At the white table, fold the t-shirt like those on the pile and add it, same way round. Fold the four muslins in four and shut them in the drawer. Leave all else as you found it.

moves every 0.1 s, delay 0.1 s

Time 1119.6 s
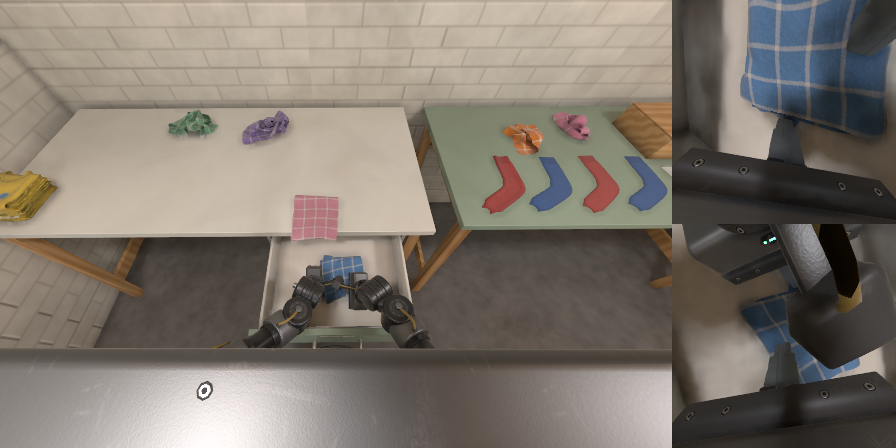C557 R513717323467588534501464593000e567646240 L488722336505584553500553415000e441645252 E500557

R499501501
hold
R500502501
R500504501
R500505501500499499500
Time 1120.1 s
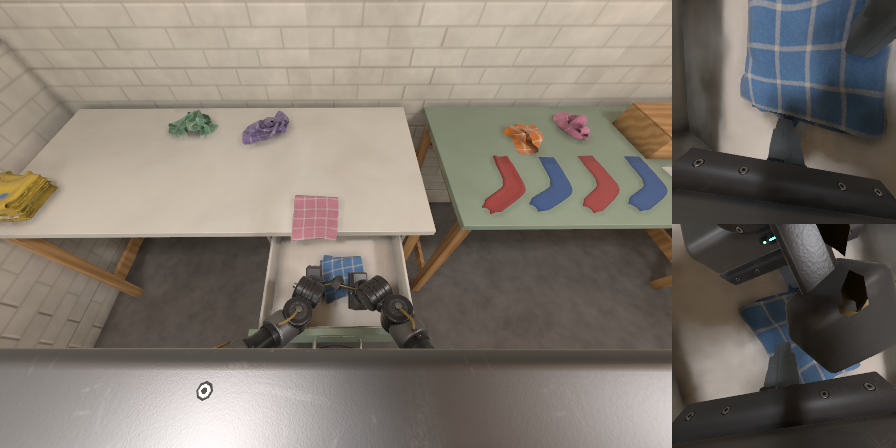C557 R513717323467588534500464593000e567646240 L488722336505584553500553415000e441645252 E500557

R500505500
R501504500
R501504501
R500505501
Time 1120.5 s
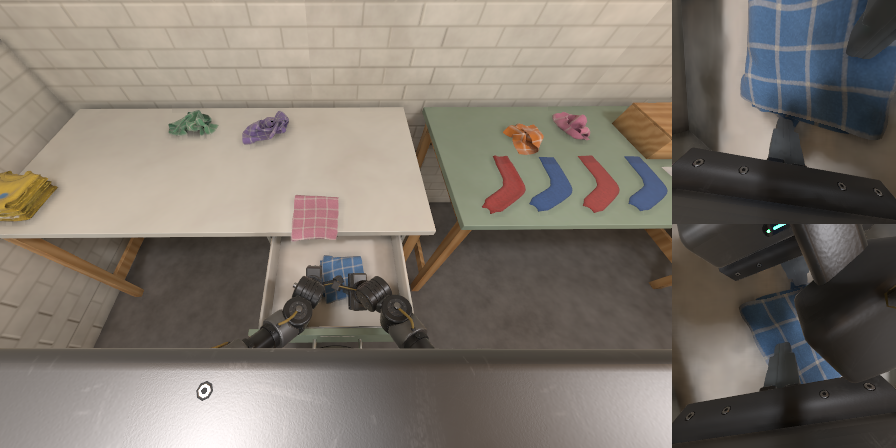C557 R513719323468588534499464593000e567646241 L488722336505584553500553415000e441645252 E500557

R500505501
R500505500
R500504500
R500505500
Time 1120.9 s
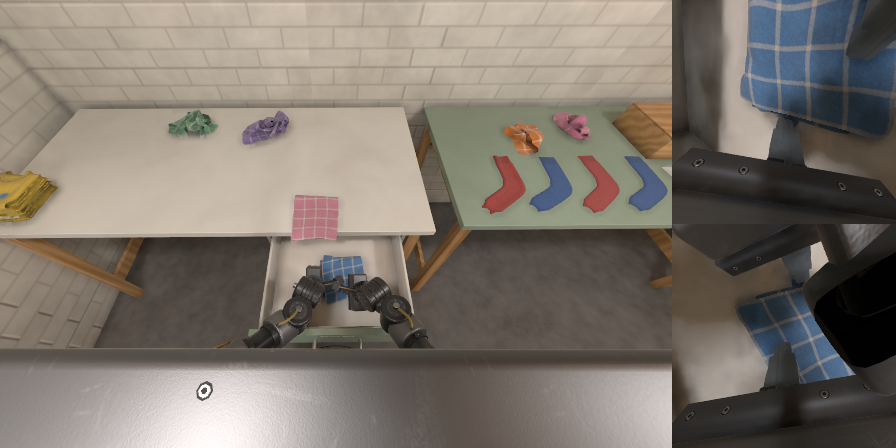C557 R513721323468588534499464593000e567646242 L488722336505584553500553415000e441645252 E500557

R500505501
R500500500 L500501501500500500500
hold
hold
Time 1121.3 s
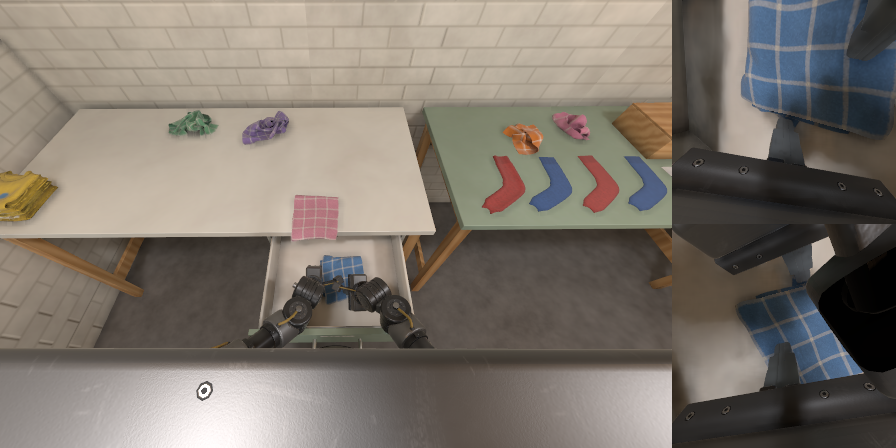C557 R513721323468588534499464593000e567646241 L488722336505584554500554416000e441645252 E500557

hold
hold
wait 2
R500501500 L499501500
hold
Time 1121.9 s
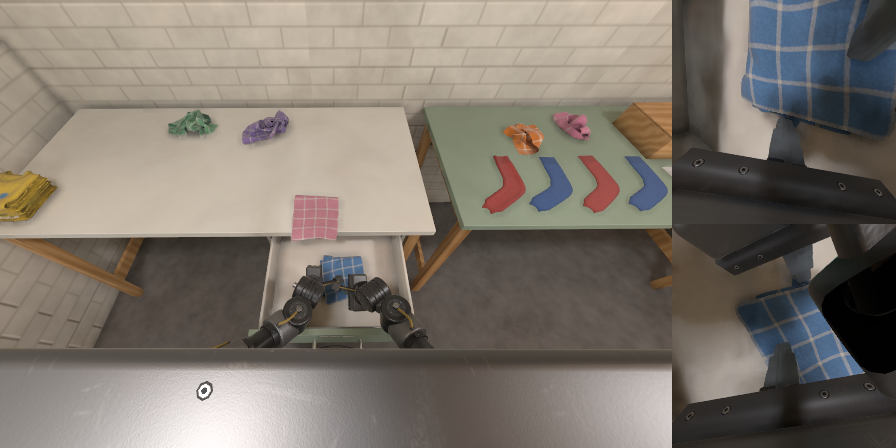C557 R513721323468588534499464593000e567646241 L488722336505584553500554416000e441645252 E500557

R500501499 L499500501
hold
L500500501501500500500
hold
hold
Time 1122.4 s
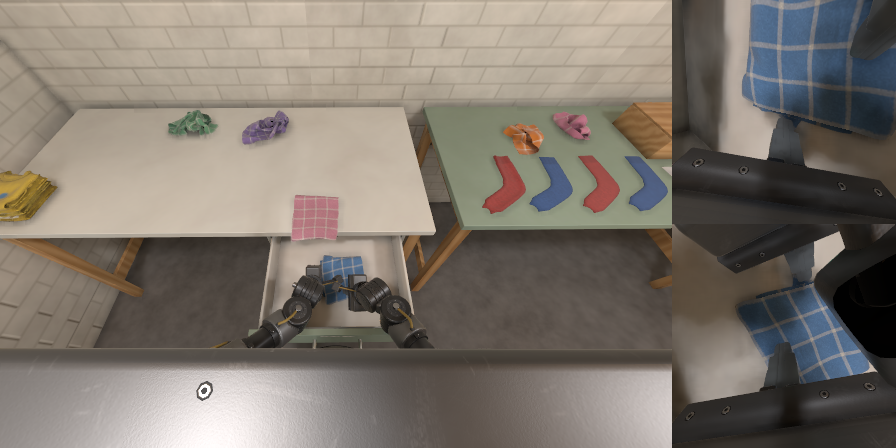C557 R513721323468588534499464593000e567646241 L488722336505584554500554416000e441645252 E500557

hold
R500502499500501501500 L500501499
L500501498
L500501496499499500500
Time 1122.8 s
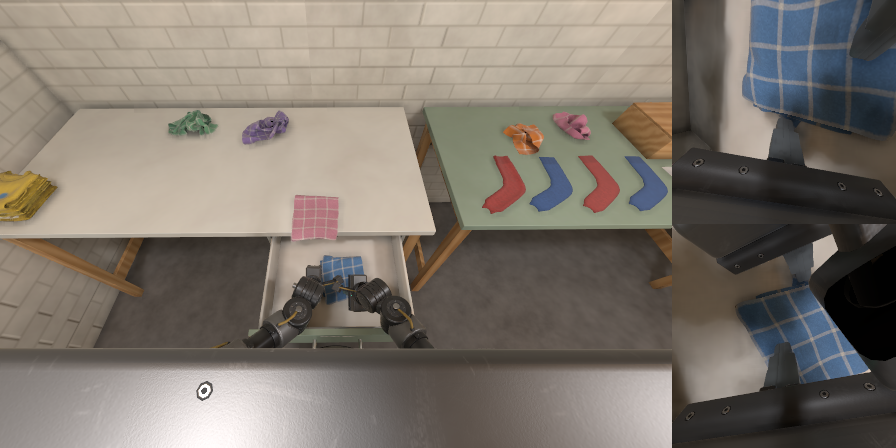C557 R513721323467588534500464593000e567646241 L488722336505584554500554416000e441645252 E500557

L500501495497500500500
L501502494497500500500
L501502494497500499500
L502501492497500499500
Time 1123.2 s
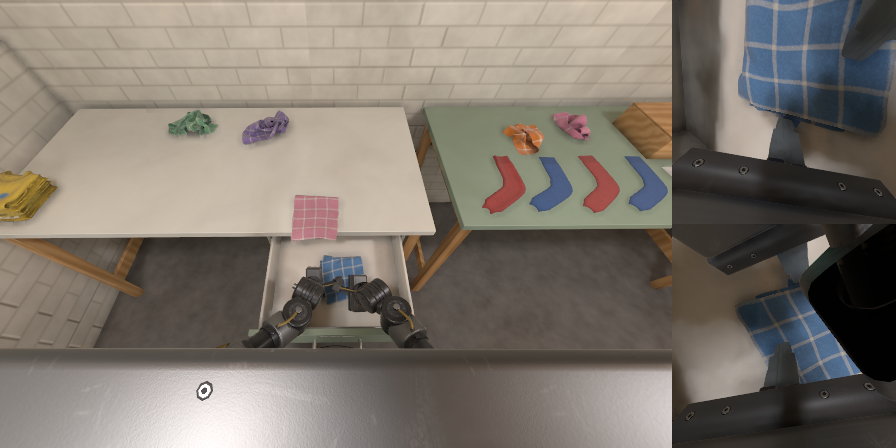C557 R513721323467588534501464593000e567646241 L488722334505585552500552415000e441645251 E500557

L501501492496501500500
L501501493497501500500
L501501494497500499500
L501501493497500499500
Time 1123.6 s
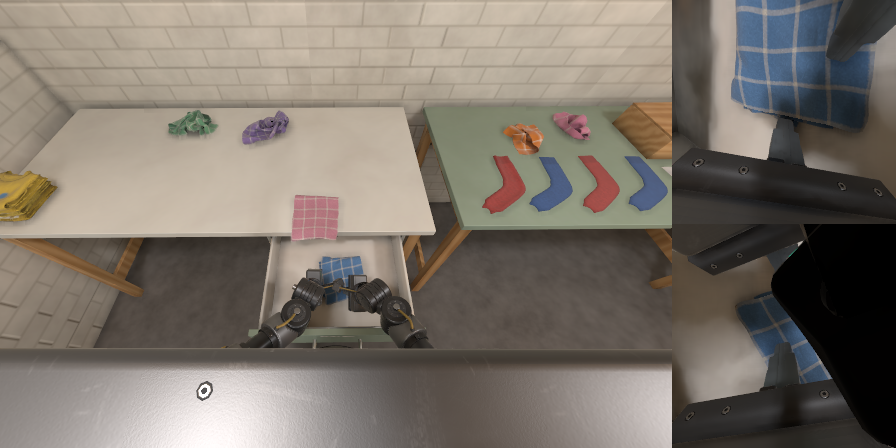C557 R513721323467588534501464593000e567646241 L489722331507588548500548412000e441646249 E500557

L502501492496500500500
L501501492496500500500
L502501493496500499500
L501501493497501499500
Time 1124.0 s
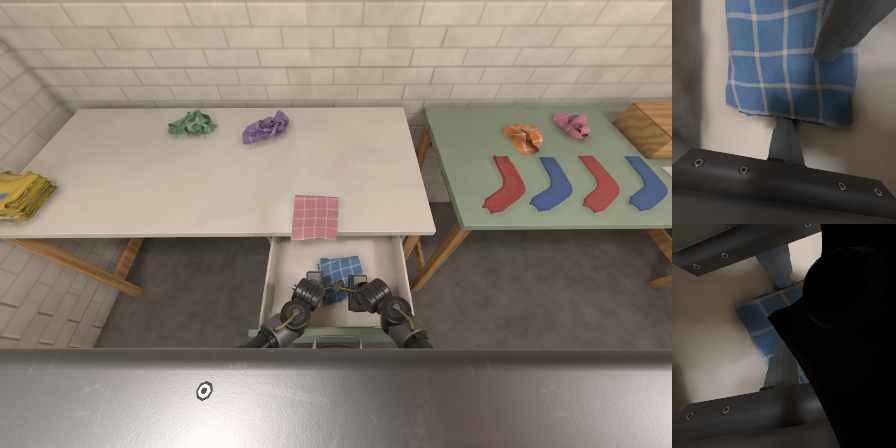C557 R513721323467588534501464593000e567646241 L489722328507590544501544410000e441646248 E500557

L502501493497501499500
L501501494497500500500
L501501495497500500500
L501501495497500500500
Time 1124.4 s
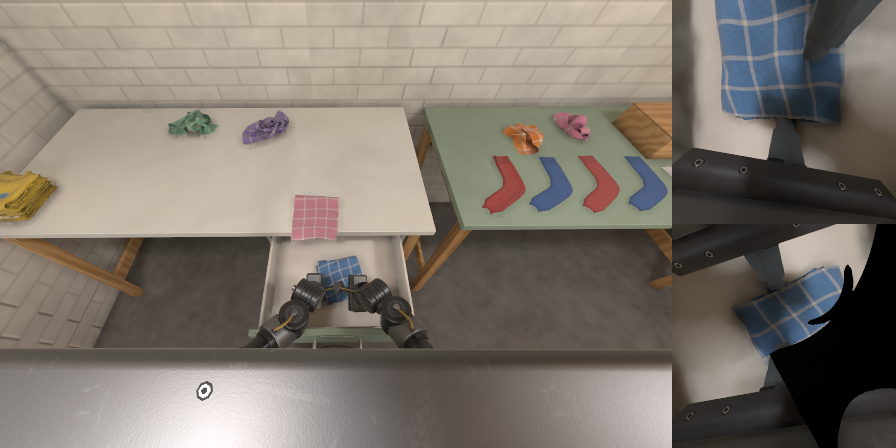C557 R513721323467588534501464593000e567646241 L490722325508592539500539408000e441646247 E500557

L501501496
hold
hold
hold
R500498500 L500496500
